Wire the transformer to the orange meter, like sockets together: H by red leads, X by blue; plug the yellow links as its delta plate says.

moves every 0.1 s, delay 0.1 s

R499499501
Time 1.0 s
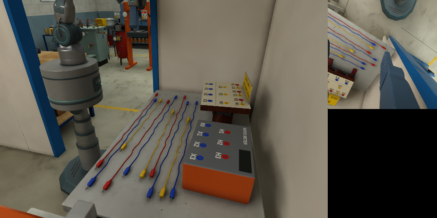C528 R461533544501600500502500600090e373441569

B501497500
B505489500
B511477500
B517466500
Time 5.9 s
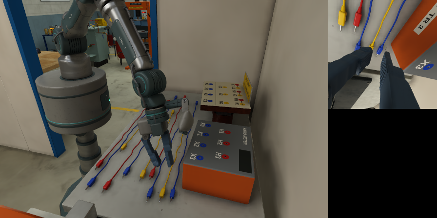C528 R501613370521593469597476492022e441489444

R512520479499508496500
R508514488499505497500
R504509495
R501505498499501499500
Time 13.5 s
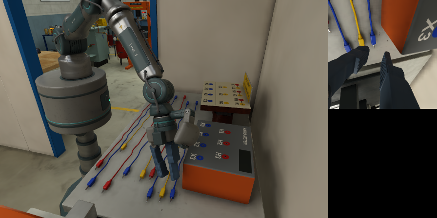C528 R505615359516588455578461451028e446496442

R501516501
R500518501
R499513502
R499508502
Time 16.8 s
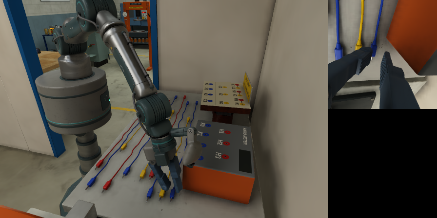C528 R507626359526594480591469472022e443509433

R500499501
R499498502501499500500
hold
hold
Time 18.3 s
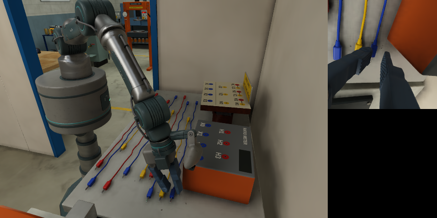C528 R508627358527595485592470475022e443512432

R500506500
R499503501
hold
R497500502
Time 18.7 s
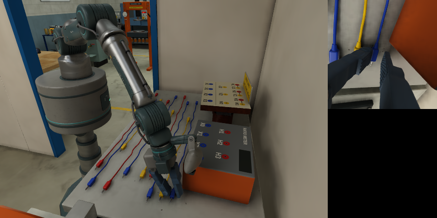C528 R508631358527595485592470475021e443515431

R495499502
R494498502
R494498502
R497500502
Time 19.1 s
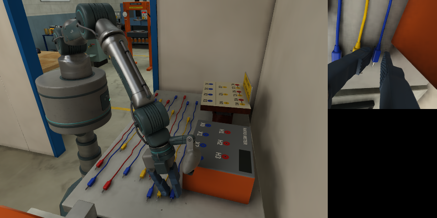C528 R507631359527595485592470475021e443514431

R500501501
R502502500
R502503500
R501503501
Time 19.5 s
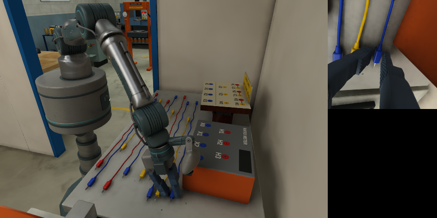C528 R507632359527595485592470475022e443515431

R501501501
hold
R500501501
hold
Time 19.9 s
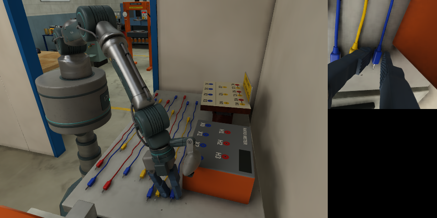C528 R507633359527595485592470475022e443516431

hold
R500501501499500499478
hold
hold
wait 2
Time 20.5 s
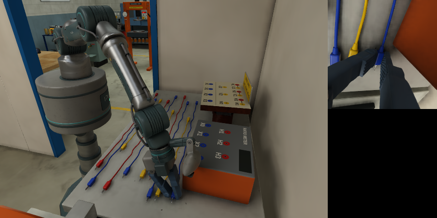C528 R507633359527595484592470475011e443516431

hold
hold
hold
R498493497500498500500
R495487492500494500500
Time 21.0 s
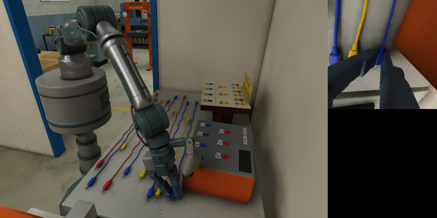C528 R507633359527595484592469476011e443516431

R489486482500488500500
R484490475500483500500
R484498475500482499500
R487504481500486499500
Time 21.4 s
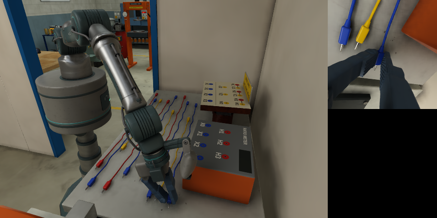C528 R503629350529595490595470493011e439518427

R492508489500491500500
R495507495500495500500
R498504499
hold
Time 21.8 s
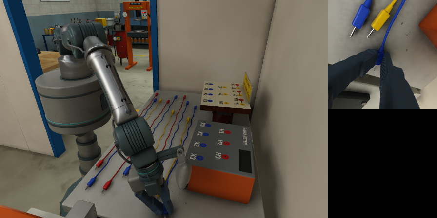C528 R500633346531595494595470505011e436528423

R499498501
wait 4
R499497502
hold
hold
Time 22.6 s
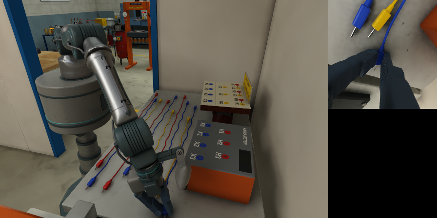C528 R500633346531595494595470505011e436528423

hold
R499498501500500500512
hold
hold
hold
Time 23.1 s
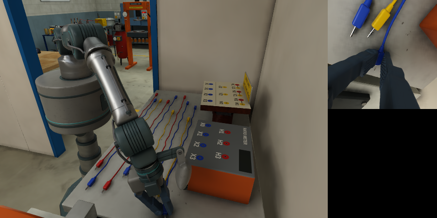C528 R500633346531595494595470505015e436528423

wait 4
R499498502
R498493502499498502500
R496487502498495505500
R495482502496489510500
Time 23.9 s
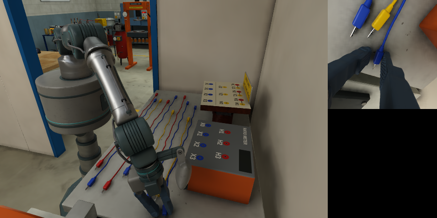C528 R500633346530595494595470505023e436528423

R493481502495484514500
R491480502495479518500
R489479502494476520500
R489480503494475522500
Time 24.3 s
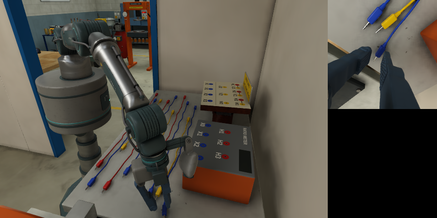C528 R497625346513599492596489527023e440527426

R489480503494475522500
R489482503495474522500
R489481502495474521500
R489482502495474521500
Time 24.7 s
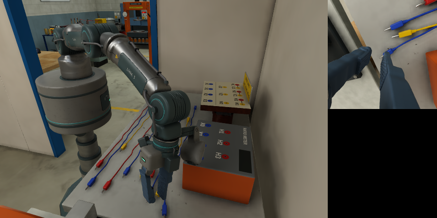C528 R494618346487598484578520559023e446529430

R490482502495474521500
R490483502496473521500
R490483502496473521500
R490482501496474521500
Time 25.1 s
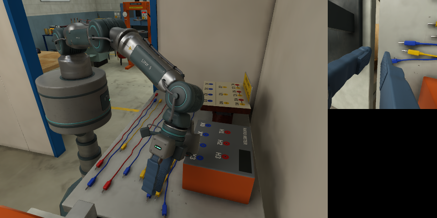C528 R490611347467589470542543580023e451524435

R491482502497474521500
R492483501497474521500
R492483501497474520500
R492483501497474520500
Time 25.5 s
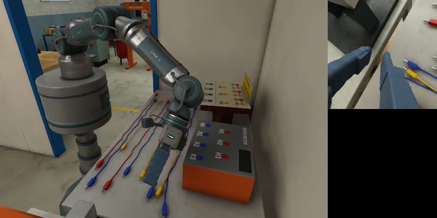C528 R487605347458578454501552586023e454515440

R492482501497473520500
R493482502496473520500
R493482502496474520500
R493482502497474520500
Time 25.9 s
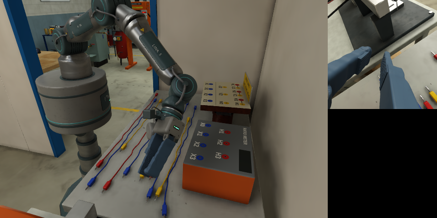C528 R484598346460561432449547572023e453504445

R494483501497474520500
R495484502496474519500
R497487502496474518500
R502497502496474518500
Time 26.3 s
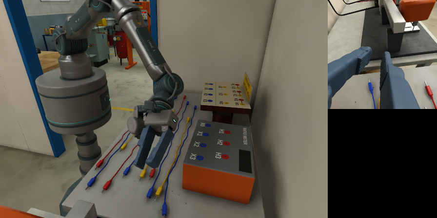C528 R482592347473547416416530544023e450494448

R507508500496474518500
R511517500495474518500
R514520500495475517500
R517532500496483511500
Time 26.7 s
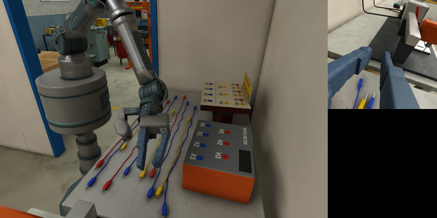C528 R485594346495538408401507508023e448493446

R520544499498491505500
R518549499
R513544500
R506533501
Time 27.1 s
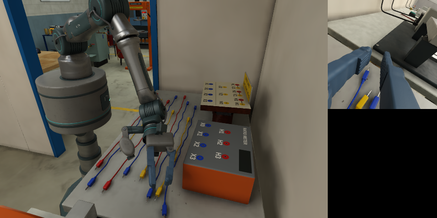C528 R493611346506535407400496492023e453508442

R502523502
R500514501
R499509501
hold
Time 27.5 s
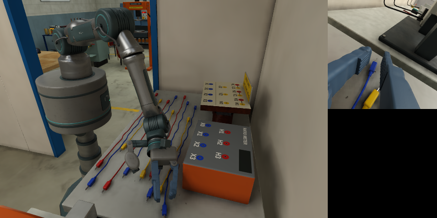C528 R495622346506535406400496492023e455518441

hold
hold
hold
R501504499
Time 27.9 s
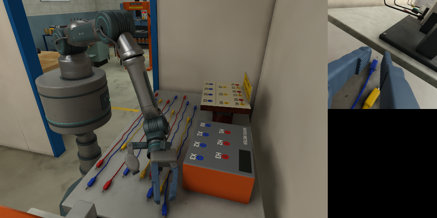C528 R495624346507535407400496492023e455519440

R502510497
R501514498
R499513500
R499509501
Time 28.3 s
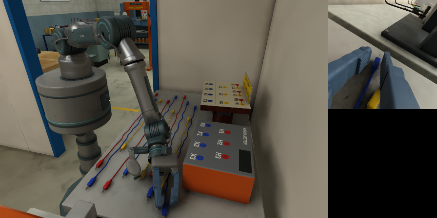C528 R496628344506535407400496492023e456524440

R499505501
hold
hold
R499501501500500500477
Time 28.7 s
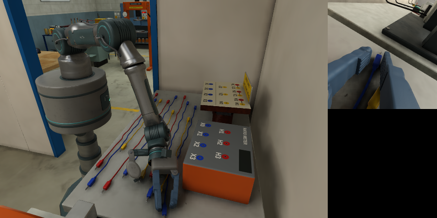C528 R495630344507535407400496491023e456526439

hold
hold
hold
hold
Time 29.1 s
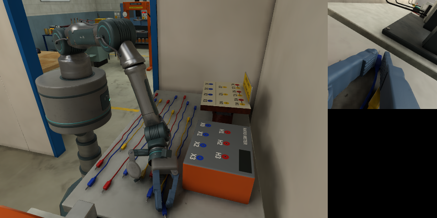C528 R496630344507535407400496491011e456526439

hold
R498493501
R496484502500502500500
R491474503501508498500
R486470506502516496500
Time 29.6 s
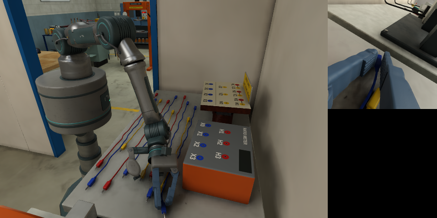C528 R495627345505535406400496493011e456524440

R480469509503523494500
R475472513505527493500
R473475516507528492500
R476477517509528491500
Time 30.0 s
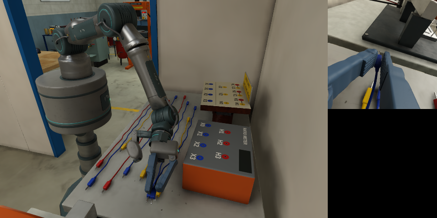C528 R486616349479541411403505525011e457514444

R483477518510527490500
R491477518511526488500
R500478518513525487500
R508478517514524485500
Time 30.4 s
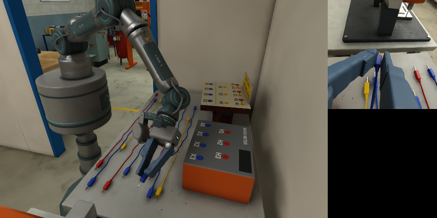C528 R481607356458558430420513559011e456506447

R515480515514523484500
R519481514515522482500
R522482513516520480500
R523482512516519478500
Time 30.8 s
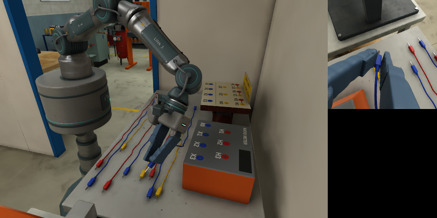C528 R488600362456580458446514583011e454504446

R525482512516517477500
R526483511516516475500
R529483511515514474500
R531483511515513473500
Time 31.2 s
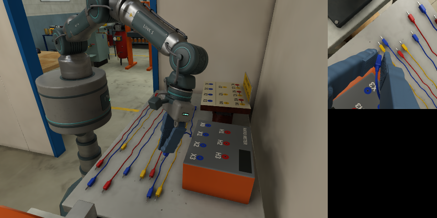C528 R499593366479597486471508595011e450503442

R535487512514511472500
R536492511513510471500
R532500509510509474500
R526507507508507479500
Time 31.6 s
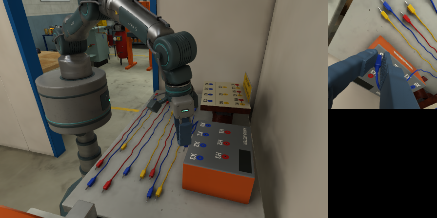C528 R513590370516599504487498599011e445501438

R518512506506504485500
R512513504503503489500
R507509503501502494500
R503506503
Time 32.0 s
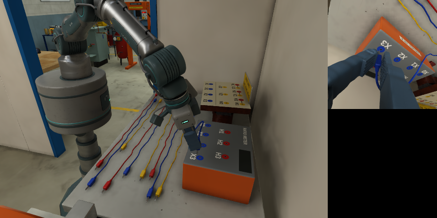C528 R521595371535593509492493599011e442502436

R501502502500500499500
hold
R498499501
hold
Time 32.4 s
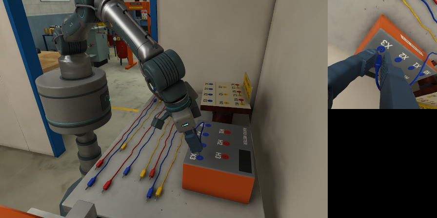C528 R521596371536593509492493599011e442502436

R499499502
R500502504
R501506507
R502507507
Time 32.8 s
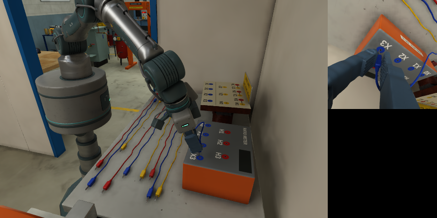C528 R521597372536593509492493599011e443502436

R502506504
R501504502
R499504501
R498505502
